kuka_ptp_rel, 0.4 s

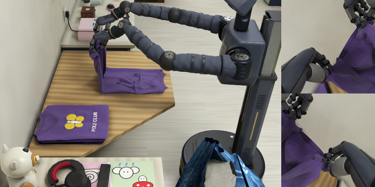R joints 90 25 -70 50 72 -51 -4, 806 -185 981, 32 -1 -95, 85 44 28, 0, tips 15 47 121, 26 55 125, 5 57 125, -12 51 122, -28 53 109. L joints 90 2 -69 48 42 -62 31, 786 1 981, 31 7 -95, -93 24 -28, 0, tips 15 -48 121, 19 -60 126, 4 -55 124, -12 -52 122, -28 -53 109. Torso joints 558. Base. Camera 419 1641 1859, 6 -82 -57, -100 -9 2

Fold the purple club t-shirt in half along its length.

R: PTP_REL {A1 0.59, A2 2.83, A3 0.05, A4 5.27, A5 -1.08, A6 -1.64, A7 2.80}
L: PTP_REL {A1 0.17, A2 2.55, A3 0.37, A4 6.10, A5 -0.58, A6 -3.09, A7 2.22}
